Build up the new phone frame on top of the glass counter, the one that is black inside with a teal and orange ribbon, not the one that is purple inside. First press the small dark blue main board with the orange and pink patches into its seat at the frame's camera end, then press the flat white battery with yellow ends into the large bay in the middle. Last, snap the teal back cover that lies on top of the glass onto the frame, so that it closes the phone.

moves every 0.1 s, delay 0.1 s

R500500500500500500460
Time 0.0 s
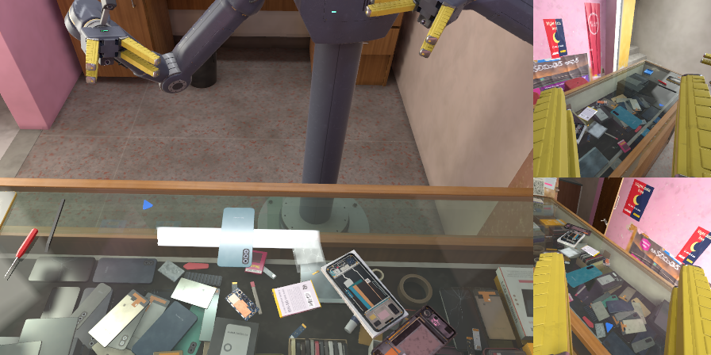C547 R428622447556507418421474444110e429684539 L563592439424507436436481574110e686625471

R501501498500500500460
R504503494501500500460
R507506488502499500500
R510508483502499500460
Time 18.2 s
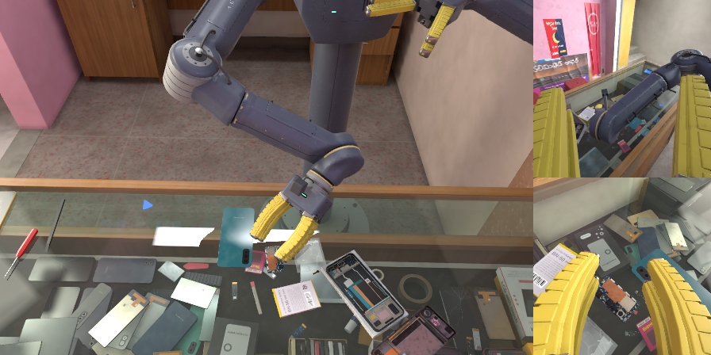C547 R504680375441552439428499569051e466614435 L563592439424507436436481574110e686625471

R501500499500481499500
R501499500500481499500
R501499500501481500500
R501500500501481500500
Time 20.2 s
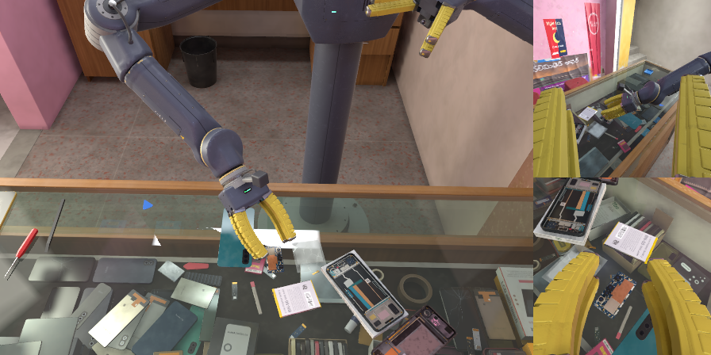C547 R507680375553553434422500437051e422602463 L563592439424507436436481574110e686625471

R501501501500481500500
R501500501500481499500
R501501502500481499500
R501501501500481499500
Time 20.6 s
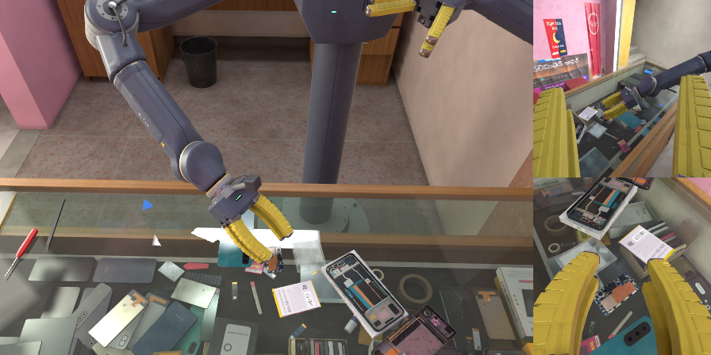C547 R507680376572553454446500416051e422604463 L563592439424507436436481574110e686625471

R502500501501481499500
R502500501500481500500
R501500502500481500500
R501501502500481499500
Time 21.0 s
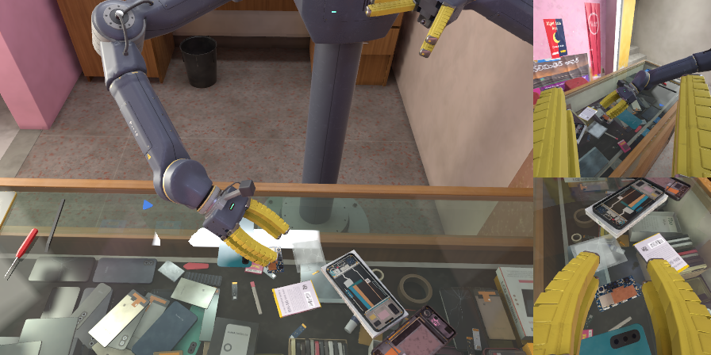C547 R508681376581553474469500405051e425606459 L563592439424507436436481574110e686625471

R501501501500481499500
R501502501500483500500
R501502501500485500500
R501505501500487500500
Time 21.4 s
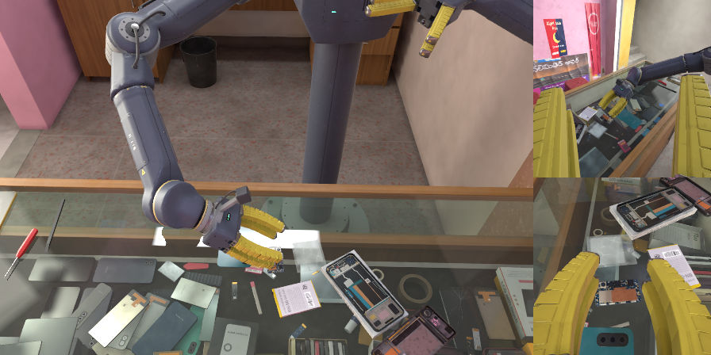C547 R508681377585552496496500400051e433609452 L563592439424507436436481574110e686625471

R501507501500489500500
R501509501500493500500
R501509501500497500500
R500507500
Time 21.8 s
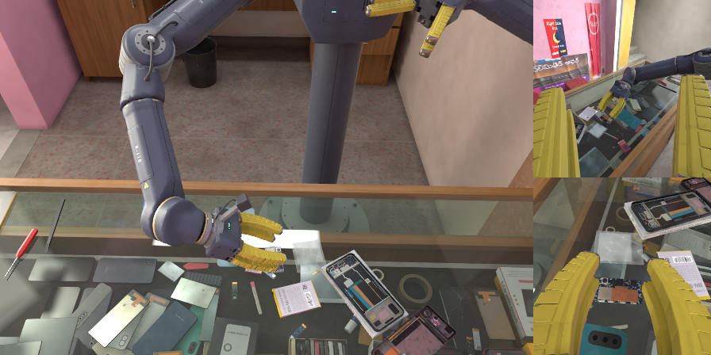C547 R508684377585552508509500400051e441613447 L563592439424507436436481574110e686625471

hold
hold
hold
R500501500
R501503500e504499497
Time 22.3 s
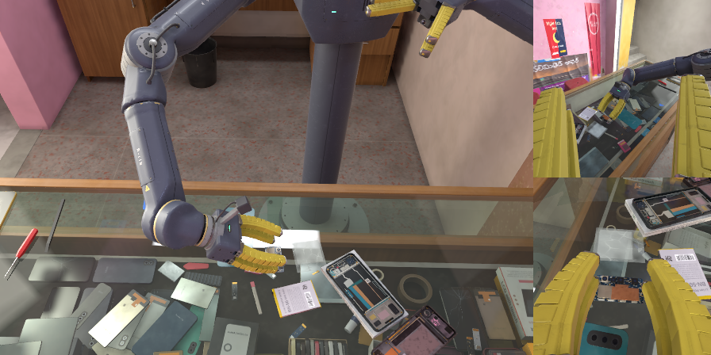C547 R508686377585552508510500400051e442614447 L563592439424507436436481574110e686625471

R501504501501499500500
R501504500
R500505500
R500504500
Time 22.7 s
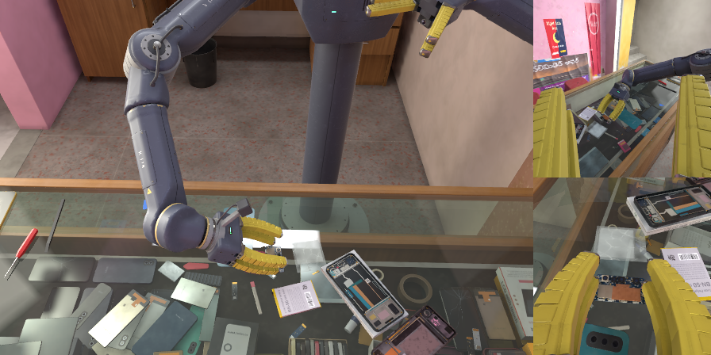C547 R508687377585552509510501401051e443615446 L563592439424507436436481574110e686625471

R501503500
R500503500
R500503500
R500503500
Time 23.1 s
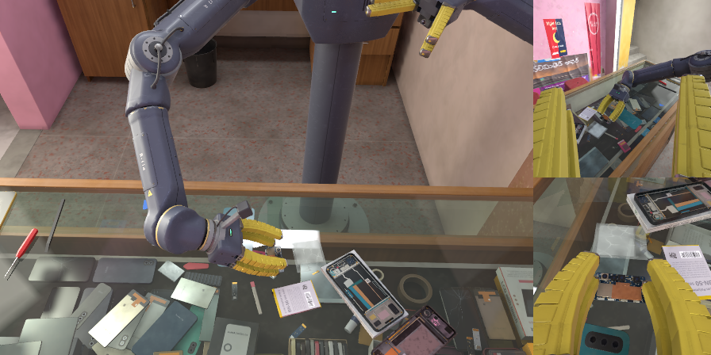C547 R508689377585552509510501401051e444616445 L563592439424507436436481574110e686625471

R500503500
R500503500
R500504500
R500505500
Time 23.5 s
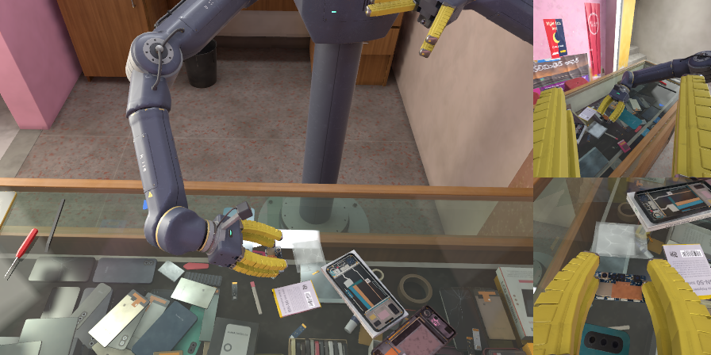C547 R509689377585552509510500401051e444616445 L563592439424507436436481574110e686625471

R500500500500500500500
hold
hold
hold
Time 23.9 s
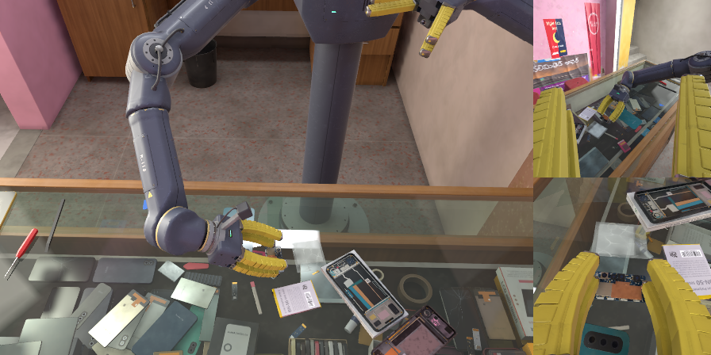C547 R509689377585551509510500401051e444617445 L563592439424507436436481574110e686625471

hold
hold
R500500500500500500492
hold
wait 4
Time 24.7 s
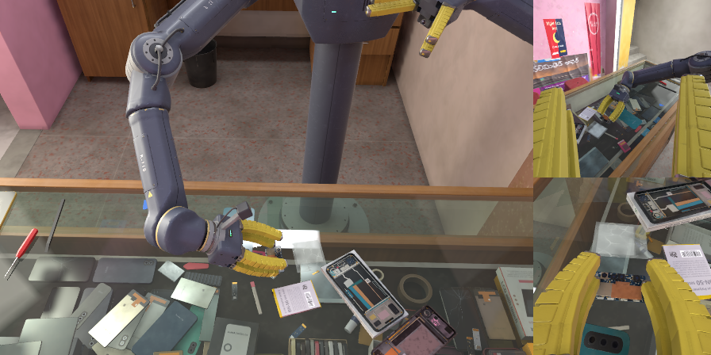C547 R509689377585551509510500401045e444617446 L563592439424507436436481574110e686625471

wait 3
R500500500500500500497
hold
R500500500500500500494
hold
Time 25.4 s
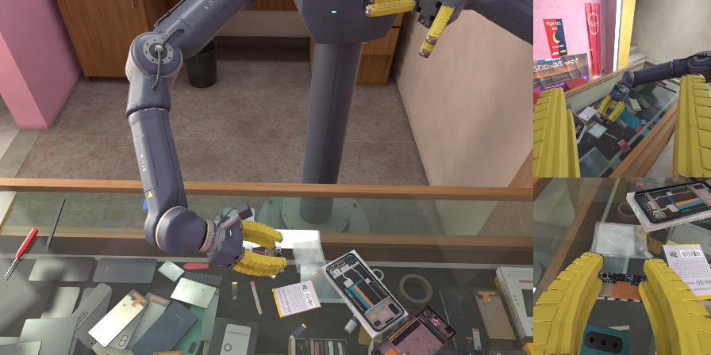C547 R509689377585551509510500401042e444617445 L563592439424507436436481574110e686625471

hold
hold
R500499500500500500497
hold
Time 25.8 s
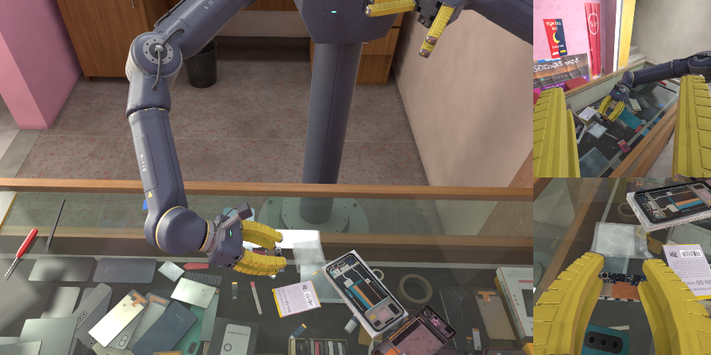C547 R509689377585551509510500401041e444617445 L563592439424507436436481574110e686625471

R500498500
R500497500
R500495500
R500493500
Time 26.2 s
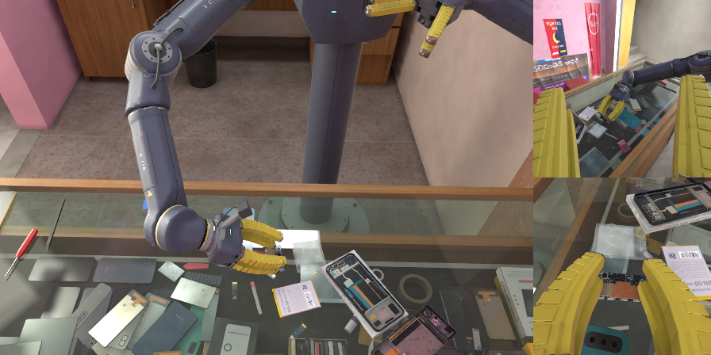C547 R509688377585551509510500401041e443616446 L563592439424507436436481574110e686625471

R500489500
R501485499500501500500
R506481496500504500500
R511481493500506500500
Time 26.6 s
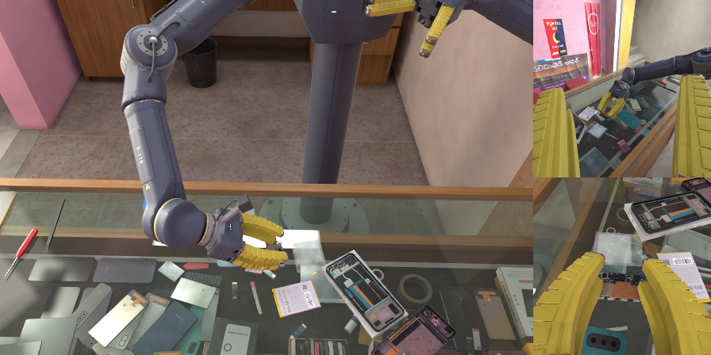C547 R509683377585552508509500400040e442613446 L563592439424507436436481574110e686625471

R516484490500509500500
R520490487500512500500
R523495485500514500500
R525498484500516500500e501495499
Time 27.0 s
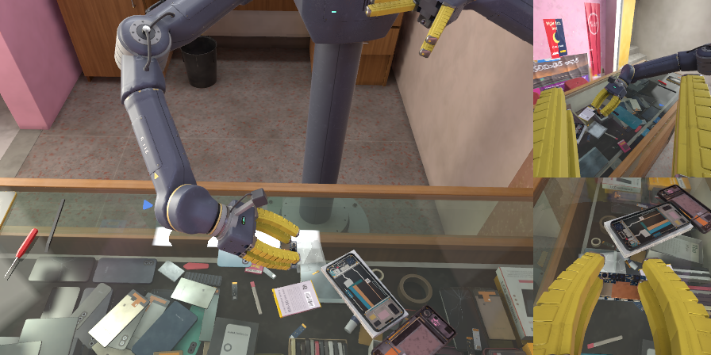C547 R517677372585552495494500400040e440609447 L563592439424507436436481574110e686625471

R526499483500517499500e503495497
R526500483500517500500
R526501482500516500500
R527500483499516500500
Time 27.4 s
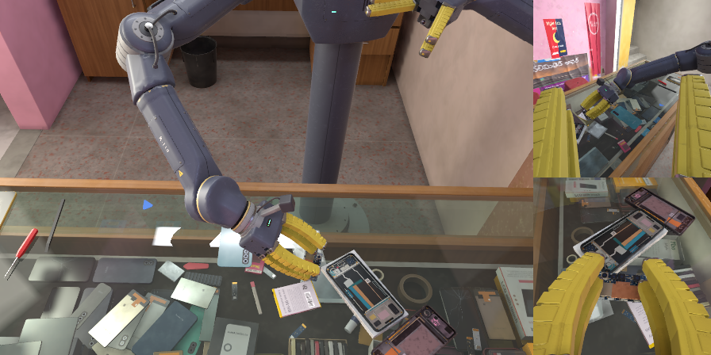C547 R528677364582552474470501405040e441607446 L563592439424507436436481574110e686625471

R526501483499517500500
R526500483500517500500
R527501483500517500500
R527501483499516500500
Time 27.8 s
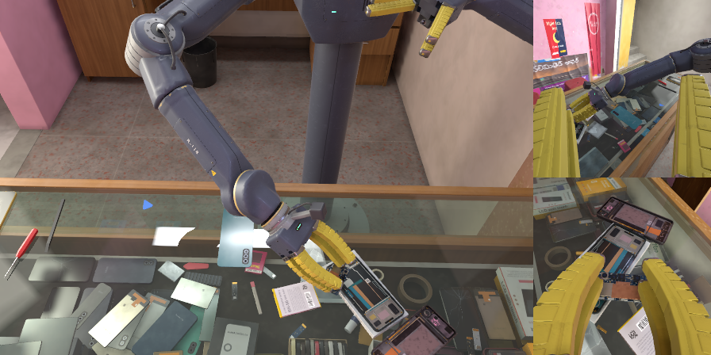C547 R540677356573551455447501415040e447605442 L563592439424507436436481574110e686625471

R525501483499516501500
R525500483500516501500
R524500485500515500500
R521502487500514500500
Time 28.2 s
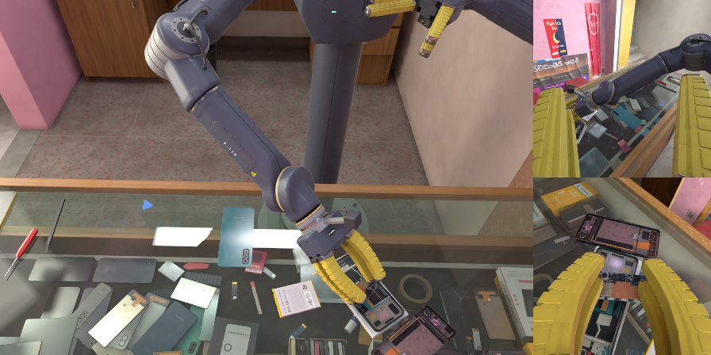C547 R552677348559551438427500432040e463601435 L563592439424507436436481574110e686625471

R518503488500512500500
R516504490500510500500
R512507493500508501500
R509508494500506501500
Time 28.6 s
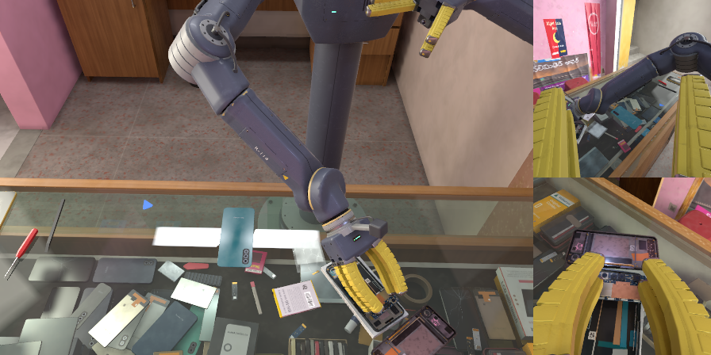C547 R559679344548552429417500444040e474601431 L563592439424507436436481574110e686625471

R506507496
R503506499500502500500
R500503499
hold
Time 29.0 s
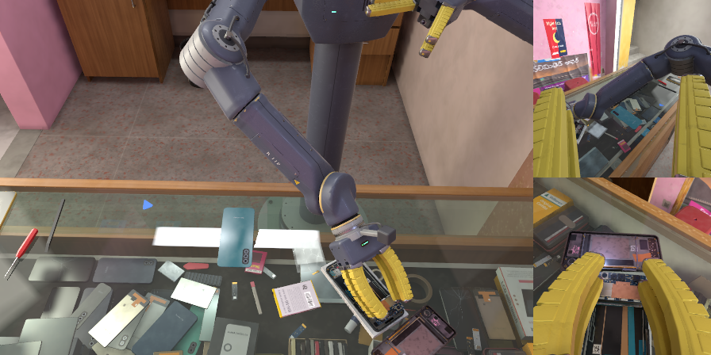C547 R561681343546552428415500447040e477602430 L563592439424507436436481574110e686625471

hold
hold
R500501500
R499503500
R499505499499499500500
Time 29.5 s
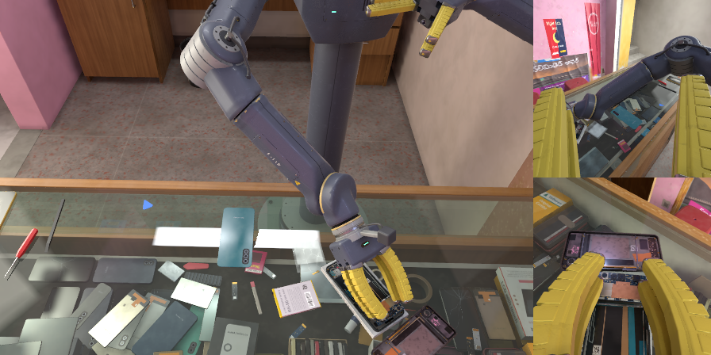C547 R561682343545552428415500447040e478603430 L563592439424507436436481574110e686625471

R499506499
R500505499
R500503500500500499500
R500503500
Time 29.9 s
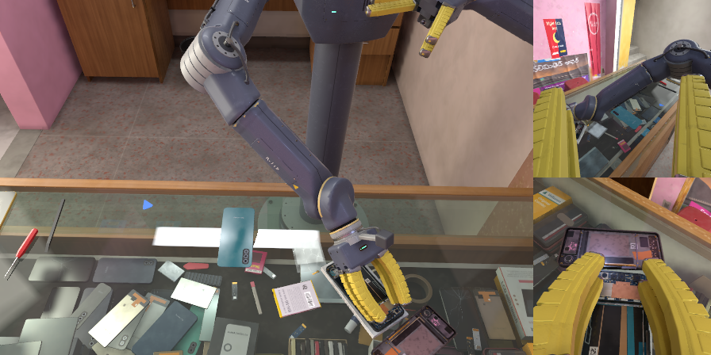C547 R561684342546551428416500446040e477606430 L563592439424507436436481574110e686625471

R500503500
R501502500
R501503500
R500504500
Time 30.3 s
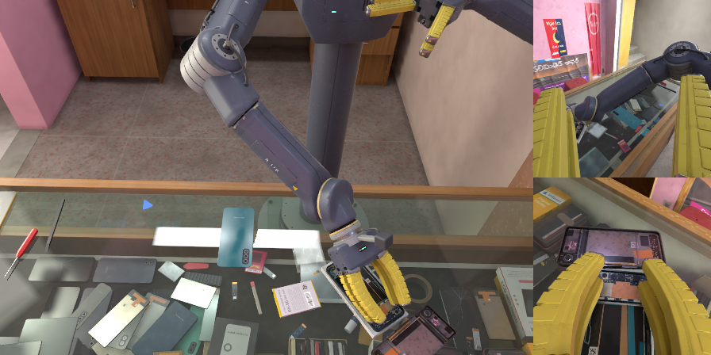C547 R560685342546551427416500446040e477607431 L563592439424507436436481574110e686625471

R500500500
hold
hold
hold
hold
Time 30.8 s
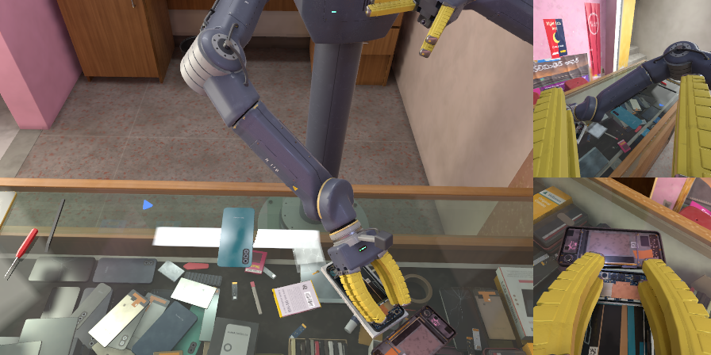C547 R560685342546551428416500446040e477607431 L563592439424507436436481574110e686625471

hold
R500500500
R500499500500500500504
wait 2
R500500500
hold
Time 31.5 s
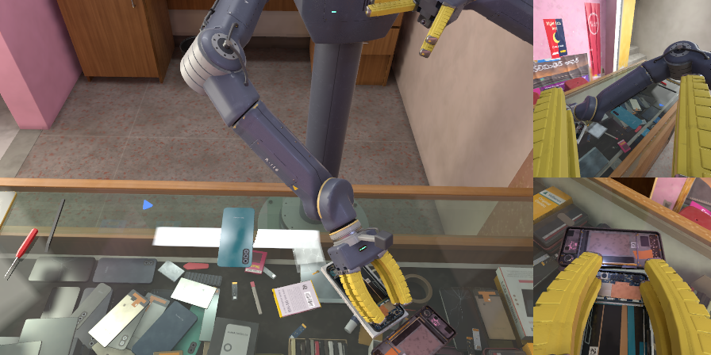C547 R560684342546551428416500446045e477607431 L563592439424507436436481574110e686625471

R500499500
R500497500500500500474
hold
hold
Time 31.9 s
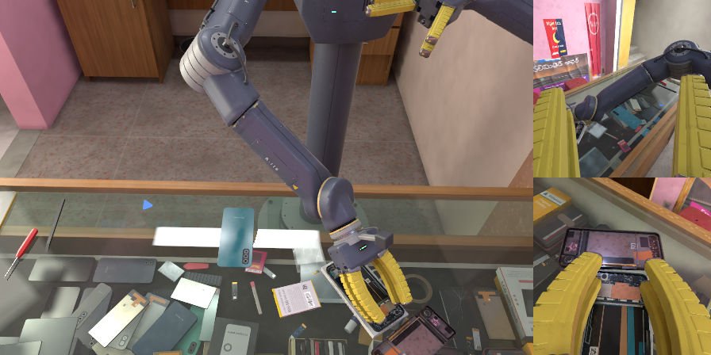C547 R560684342546551427416500446045e477606431 L563592439424507436436481574110e686625471

hold
hold
hold
hold
hold
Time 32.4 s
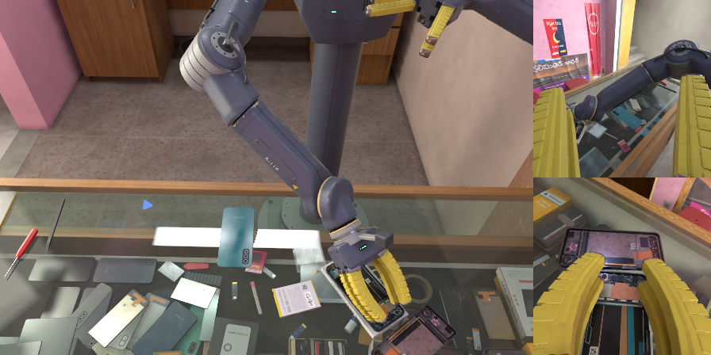C547 R560684342546551428416500446035e477606431 L563592439424507436436481574110e686625471

hold
hold
hold
R500502500
R500505500
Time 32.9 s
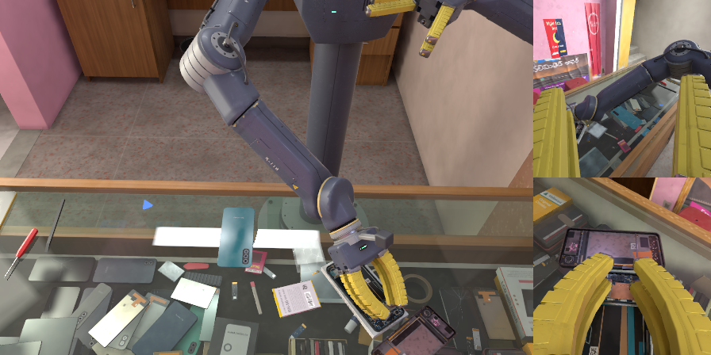C547 R560684342546551428416500446021e477606431 L563592439424507436436481574110e686625471

R500506500
R500506500
R500508500
R500511500
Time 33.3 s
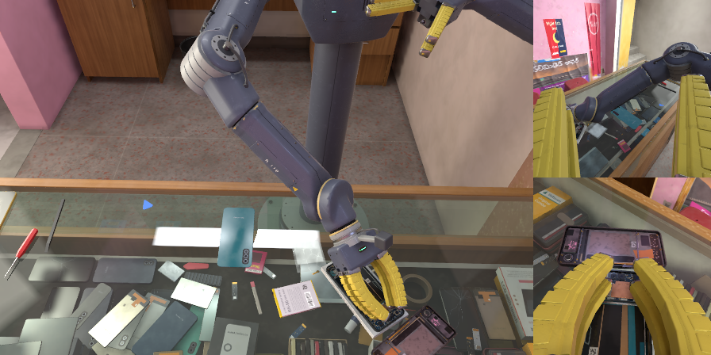C547 R560685342547550427416500446021e477608431 L563592439424507436436481574110e686625471

R500513500
R500514500
hold
hold
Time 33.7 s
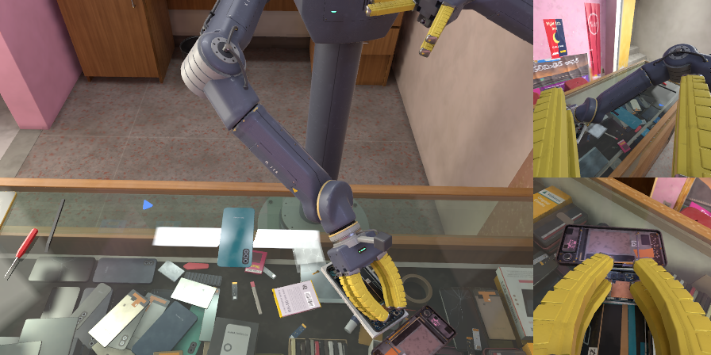C547 R560686342547550427416500446021e477609431 L563592439424507436436481574110e686625471

R500508500
R499503501
R498493501501502500500
R496483501501504500526
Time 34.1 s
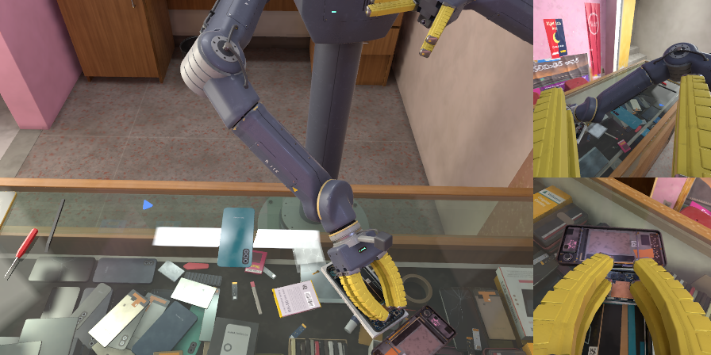C547 R560685342546551427416500446021e477608431 L563592439424507436436481574110e686625471

R494478500500509500500
R489483501500513500500
R487491503500516500500e498497500
R485496503500518501500e498506500
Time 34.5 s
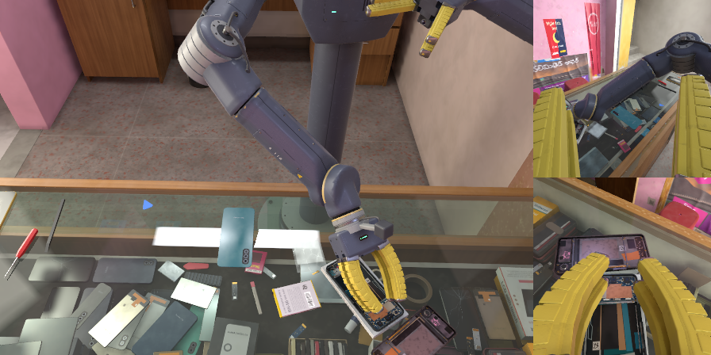C547 R557678343535551421408501460036e477600431 L563592439424507436436481574110e686625471

R485501503500519501500e503507499
R485500502500519500500e508504498
R485500503500518500500
R484501503500519500500
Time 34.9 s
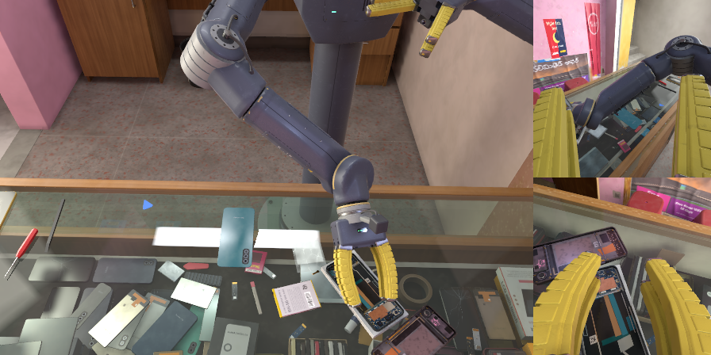C547 R550677344512551415401501487048e478603430 L563592439424507436436481574110e686625471

R485501503500519500500
R486500503500519501500
R485500503500519501500
R485501503499519500500
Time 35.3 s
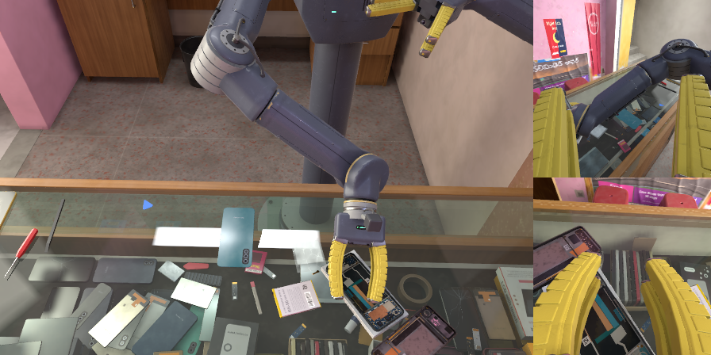C547 R542678346484551416402500518048e484605429 L563592439424507436436481574110e686625471

R485501504499519500500
R484501504500519501500
R485500503500518500500e518502498
R486500503500518500500
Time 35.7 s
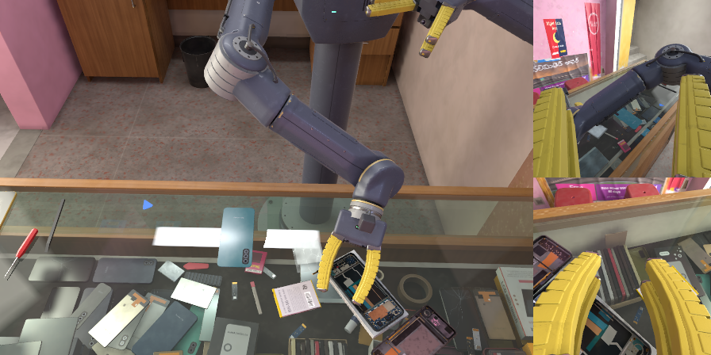C547 R536678348464551422409500542048e488608429 L563592439424507436436481574110e686625471

R485500504500519501500
R485500504500519500500
R485500504500519500500
R485501504500519501500
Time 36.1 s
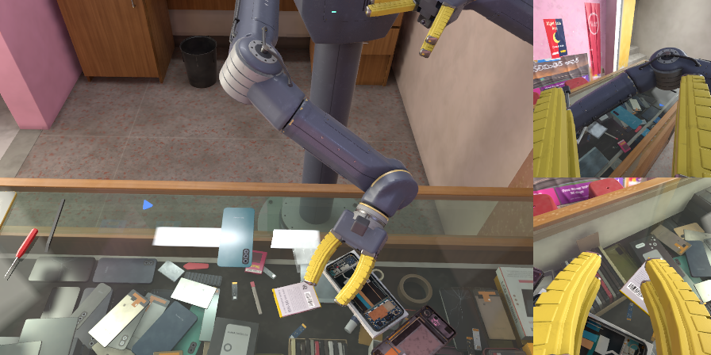C547 R528678349442551437427500568048e497610428 L563592439424507436436481574110e686625471

R486501504500518500500
R486500504500518500500
R485500504500519500500
R486501504500519501500
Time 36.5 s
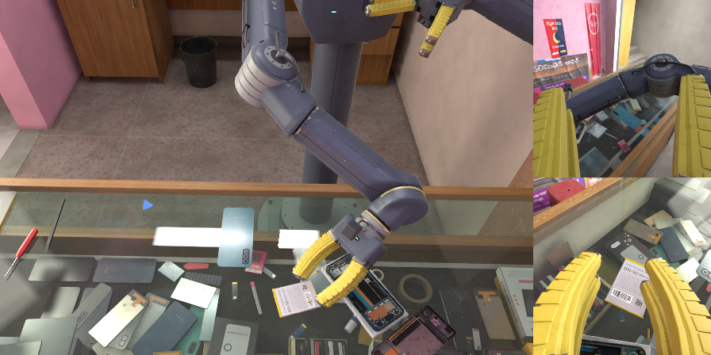C547 R523678351428551453445500584048e503612428 L563592439424507436436481574110e686625471

R487502504500517500500
R488504504500515500500
R490508503500512500500
R493512502500509500500
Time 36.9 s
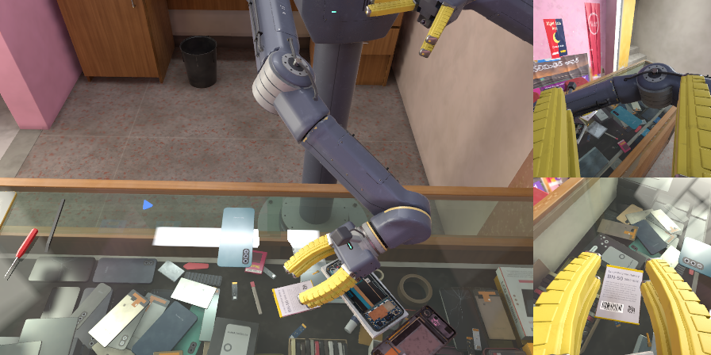C547 R517680353419551472468500595048e511617429 L563592439424507436436481574110e686625471

R495512502500506501500
R498511501
R500506500
hold
